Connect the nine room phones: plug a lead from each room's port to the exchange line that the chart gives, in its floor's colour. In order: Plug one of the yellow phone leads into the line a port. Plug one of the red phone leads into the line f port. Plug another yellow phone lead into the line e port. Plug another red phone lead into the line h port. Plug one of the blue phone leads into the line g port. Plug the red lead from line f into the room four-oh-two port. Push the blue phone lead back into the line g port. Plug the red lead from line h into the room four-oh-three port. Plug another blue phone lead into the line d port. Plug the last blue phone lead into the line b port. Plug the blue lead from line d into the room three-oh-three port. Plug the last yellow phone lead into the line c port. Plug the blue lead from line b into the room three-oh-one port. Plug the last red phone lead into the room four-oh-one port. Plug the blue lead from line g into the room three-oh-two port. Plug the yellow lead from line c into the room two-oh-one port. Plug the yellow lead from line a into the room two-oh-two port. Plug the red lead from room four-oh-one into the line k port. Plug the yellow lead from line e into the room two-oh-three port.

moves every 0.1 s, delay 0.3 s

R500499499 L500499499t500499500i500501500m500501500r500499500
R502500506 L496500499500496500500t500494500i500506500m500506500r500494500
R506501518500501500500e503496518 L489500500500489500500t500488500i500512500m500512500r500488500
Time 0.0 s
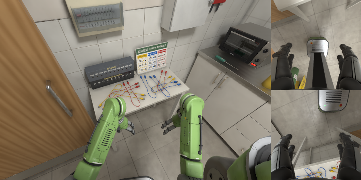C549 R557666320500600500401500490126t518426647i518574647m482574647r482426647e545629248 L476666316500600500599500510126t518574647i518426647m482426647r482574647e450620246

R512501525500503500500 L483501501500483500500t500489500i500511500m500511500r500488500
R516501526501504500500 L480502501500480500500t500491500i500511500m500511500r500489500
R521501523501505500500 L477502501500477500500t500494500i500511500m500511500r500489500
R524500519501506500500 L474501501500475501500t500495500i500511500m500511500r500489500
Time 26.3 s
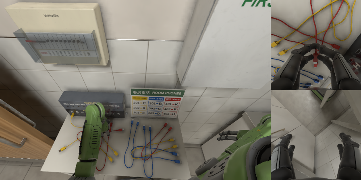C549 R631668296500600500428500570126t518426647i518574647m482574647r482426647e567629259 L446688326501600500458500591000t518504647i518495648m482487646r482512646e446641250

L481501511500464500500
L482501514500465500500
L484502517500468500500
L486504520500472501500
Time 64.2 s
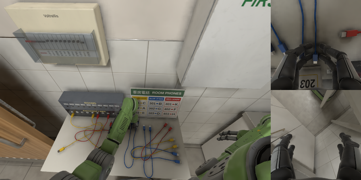C549 R630668296500600500428500570126t518426647i518574647m482574647r482426647e567629259 L490700342500600500401500517012t518514647i518486647m482485647r482515647e460639271

Lt500495500i500505500m500500499r500500499
Lt500495500i500505500
Lt500499500i500501500m500503499r500499500
Lt500491495i500514493m500517494r500485495
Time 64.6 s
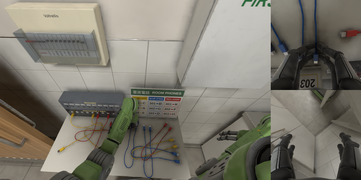C549 R630668296500600500428500570126t518426647i518574647m482574647r482426647e567629259 L490700342500600500401500517000t518508647i518492647m482486647r482515646e460639271

Lt500479488i500530482m500533483r500469484
Lt500470479i500541468m500544469r500457470
Lr500457470
Lt501473481i500538470
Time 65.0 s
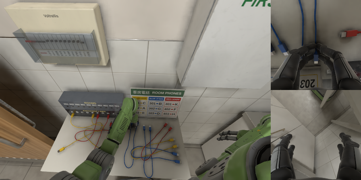C549 R630668296500600500428500570126t518426647i518574647m482574647r482426647e567629259 L490700342500600500401500517000t518504646i518496645m482489646r482514646e460639271

Lm500542470r500458471
hold
hold
hold
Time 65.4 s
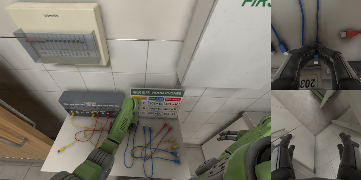C549 R630668296500600500428500570126t518426647i518574647m482574647r482426647e567629259 L490700342500600500401500517000t518504645i518495645m482489646r482513646e460639271

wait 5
L499493499
L499485498
L495479493
L489477487
